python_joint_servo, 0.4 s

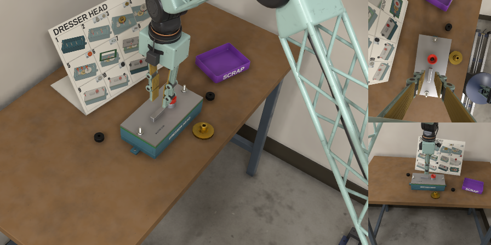R joints 20 45 90 1 45 -112, 836 -292 147, 1 1 -100, -100 -3 -1, 34. Torso joints 148. Camera 202 599 1249, 35 -57 -74, -81 -58 7
arm.servo_j([0.353, 0.783, 1.572, 0.016, 0.780, -1.963])
arm.gripper.move(0.034)
torso.move(0.148)

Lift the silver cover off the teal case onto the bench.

arm.servo_j([0.350, 0.787, 1.570, 0.000, 0.783, -1.940])
